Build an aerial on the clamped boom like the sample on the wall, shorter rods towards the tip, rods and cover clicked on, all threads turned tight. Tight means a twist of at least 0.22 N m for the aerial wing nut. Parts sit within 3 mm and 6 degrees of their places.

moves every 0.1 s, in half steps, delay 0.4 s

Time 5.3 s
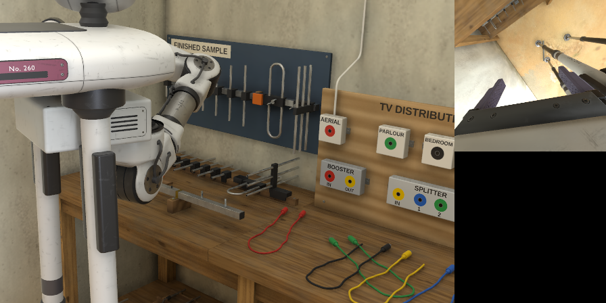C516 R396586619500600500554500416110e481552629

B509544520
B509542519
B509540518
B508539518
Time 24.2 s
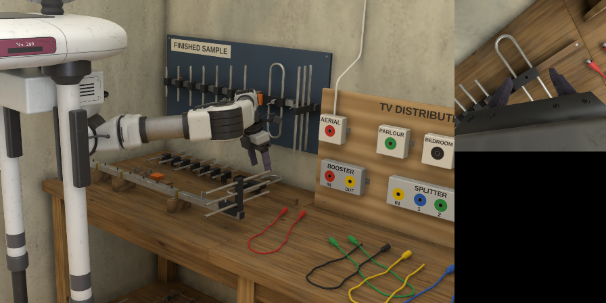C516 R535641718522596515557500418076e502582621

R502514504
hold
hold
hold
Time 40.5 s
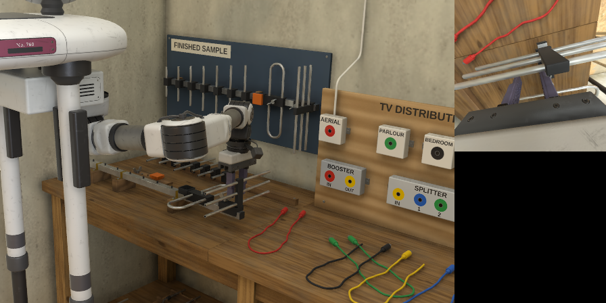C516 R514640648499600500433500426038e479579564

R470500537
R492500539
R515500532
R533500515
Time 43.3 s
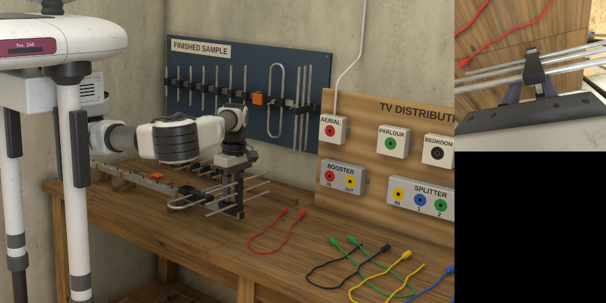C516 R508640646501600500434501425038e477578561

R542500500
R540500478
R531500465
R519490474
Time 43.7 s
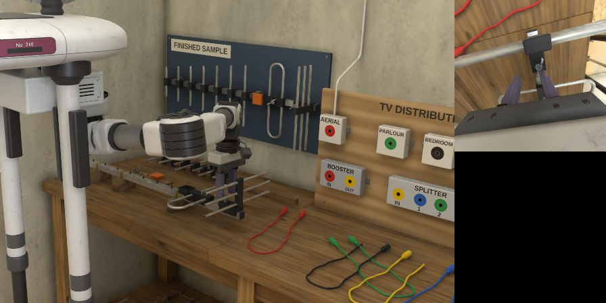C516 R507641653500600500434500425038e482578567

R505478490500500500481
R485478493
R467486487
R458492482
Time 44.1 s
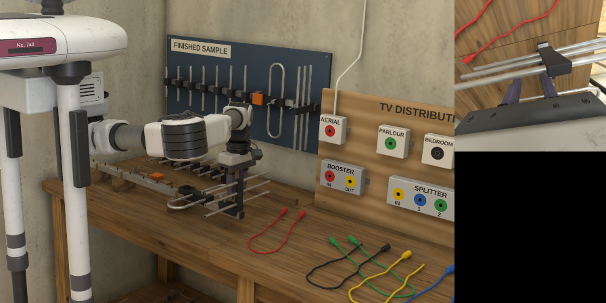C516 R514640648500600500434500425038e480578565

R459496484
R475500492
hold
hold
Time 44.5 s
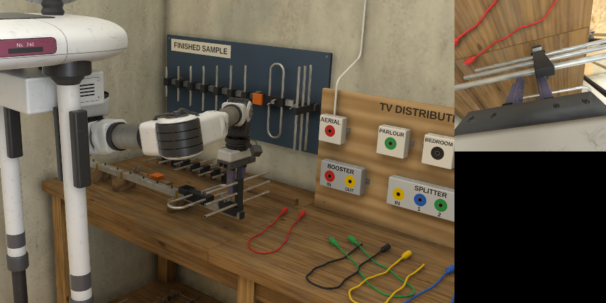C516 R510637646500600500434500425019e477576561

hold
R500512500
R500524502500500500482
R500520502
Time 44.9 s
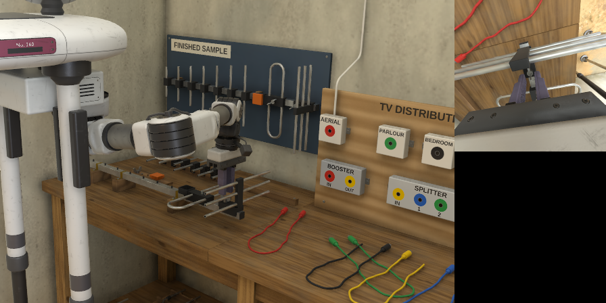C516 R505636645500600500434500425019e475576560

hold
hold
hold
hold
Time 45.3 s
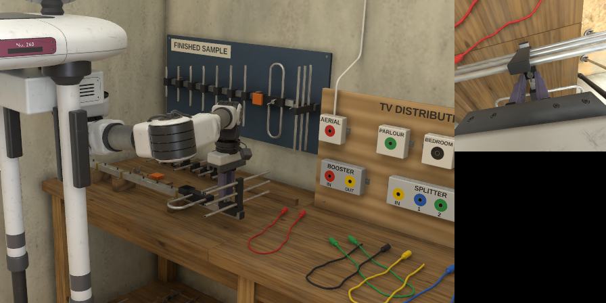C516 R505640645500600500434500425019e476577560

R500500500500506500500
R500500500500544500500
R500500500500584500500
R500500500500604500500e498486502
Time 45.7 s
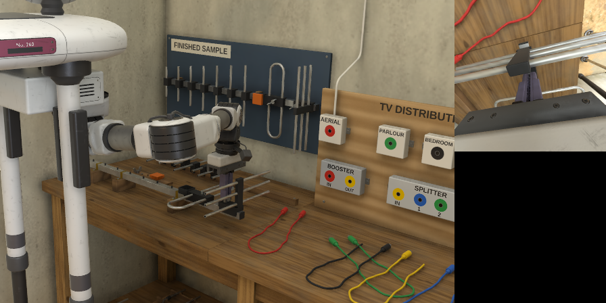C516 R505640645500600500434500425003e476577560

R500500500500608500500
R500500500500608500500
R500500500500608502500
R500500500500610502500
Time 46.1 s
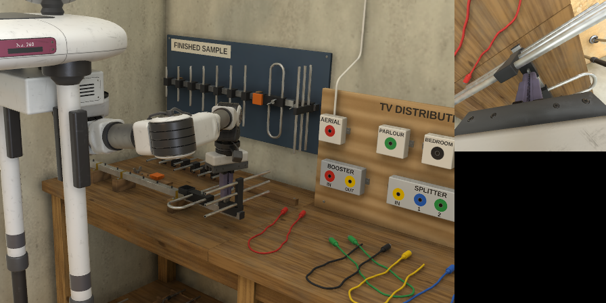C516 R505640645500600500406500466003e475575560

R500500500500610500500
R500500500498608500500
R500500500500600502500
R500500500500564502500
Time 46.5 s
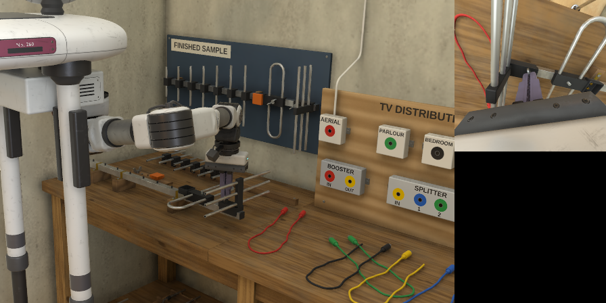C516 R505640645500600501410500544003e474570561

R500500500500526500500
hold
hold
R500500500500524502500
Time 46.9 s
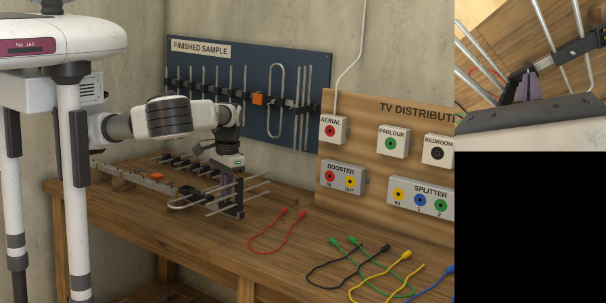C516 R505640645500600501456499590003e473565562

R500500500500544502500
R500500500500534500500
hold
hold
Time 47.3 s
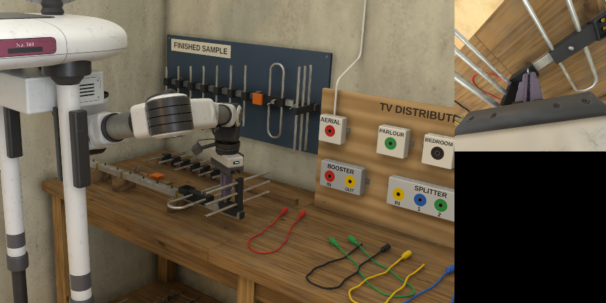C516 R505640645500600501463500593003e473565562

R500500500500504500512
hold
hold
hold
hold
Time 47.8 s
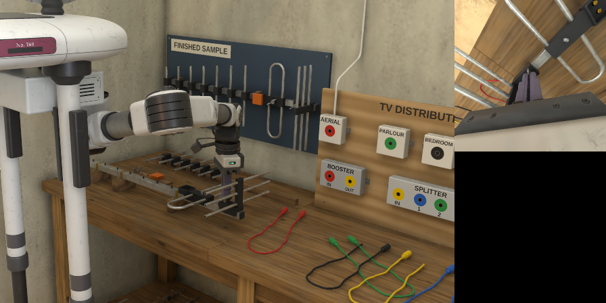C516 R505640645500600500476500597003e473563562

hold
R500496500
R498482500
R498468504500496500500e500510496
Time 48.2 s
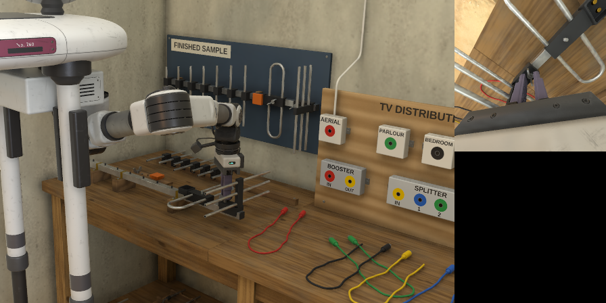C516 R505640645500600500477500597015e473563562

R489468515500484500500e512528501
R479478530500470500503e521524512
R467490547500454500500
R456500562500440500500
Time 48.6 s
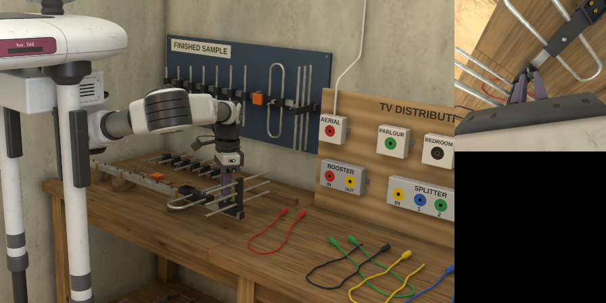C516 R505636645500600500477500597015e473563562

R447506573500426500500
R442510583500418500500
R439510587500414500500
R437510586500414500500
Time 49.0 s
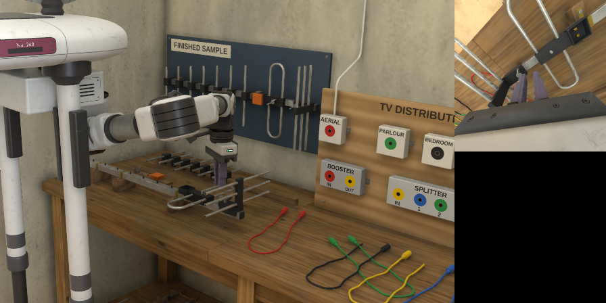C516 R498633654500600500448500585016e479567567

R438512584500414500500
R439512587500416500500
R439510587500416500500
R439510587500414502500
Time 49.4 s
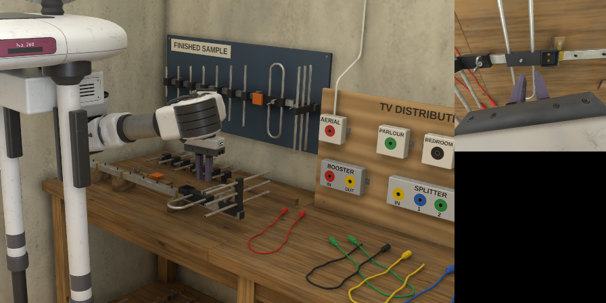C516 R486636673500600500408500538018e490569583

R440510585500414502500
R439510587502416500500
R437510586502416500500
R437512586502414500500
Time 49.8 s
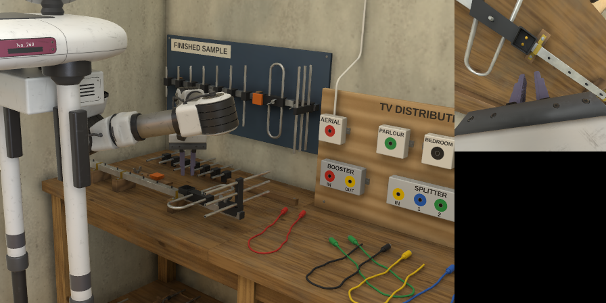C516 R473638691500600499403500476018e499573606

R439512587502414500500
R439510587500414500500e488524609
R439510587500414500500e480526609
R439512587500414500500
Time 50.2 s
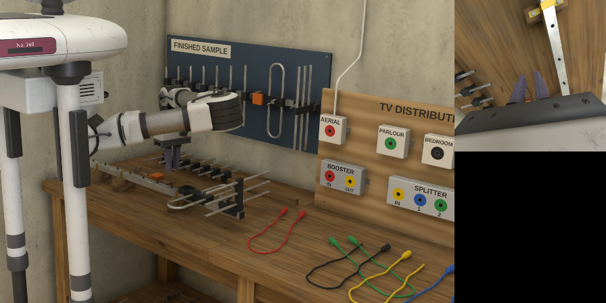C516 R460640710500600500435500424018e501576630

R439510587502414500500
R439510587502416500500
R442510585502416500500
R444512579500420500500
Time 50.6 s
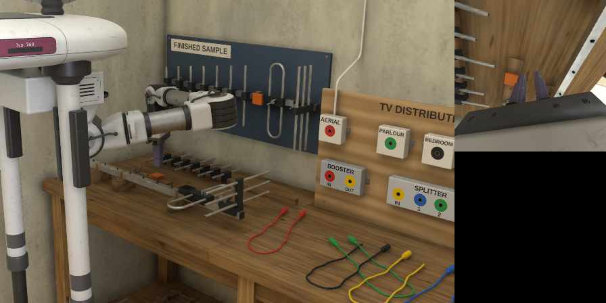C516 R447643728500600499493499400018e497581654

R451514568500432500500
R461518554502446500500
R474526538502462500500
R486530521500478500500
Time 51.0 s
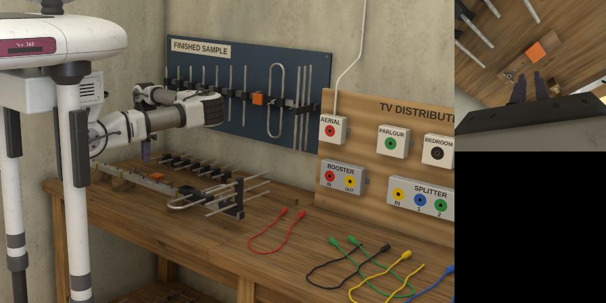C516 R434645746500600499552499414018e487584674

R495520508
R498506502502498500500
hold
hold
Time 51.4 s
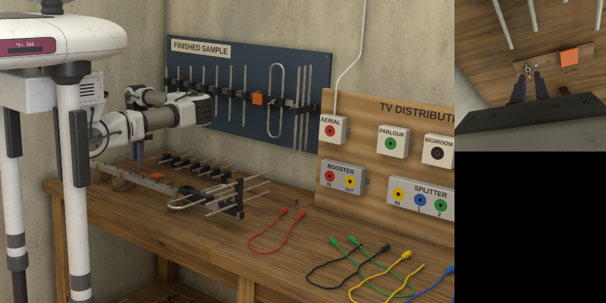C516 R428650755500600499575499433018e481587682

R502510502
R502522502500502500500
R502526500
R500524500500502502482
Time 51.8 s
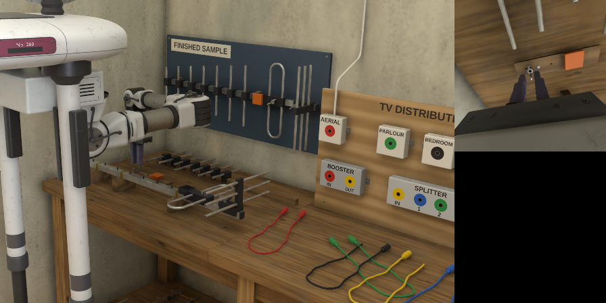C516 R428651755500600500575500434018e481588682

R500516500
R500508500500500500500
hold
R500500500
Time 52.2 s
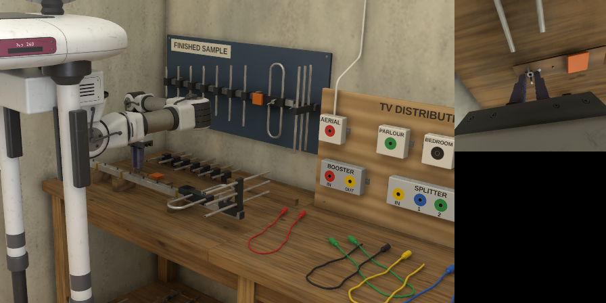C516 R428656755500600500574500433018e481590682

hold
hold
hold
hold
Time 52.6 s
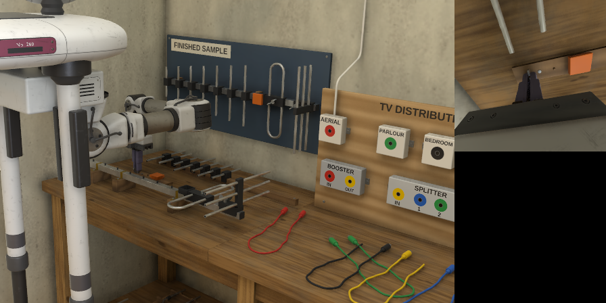C516 R428657755500600500574500433003e481591682

R507482489
R517466473
R535460447
R549466424
R559472411
R561476405e554492401
R563478404
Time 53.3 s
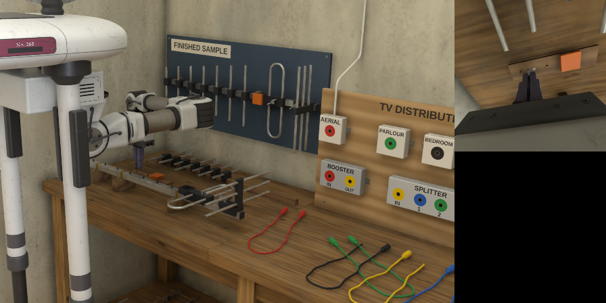C516 R432651750500600500575500433003e485588677

R563478406
R563478406
R561478403
R561478403
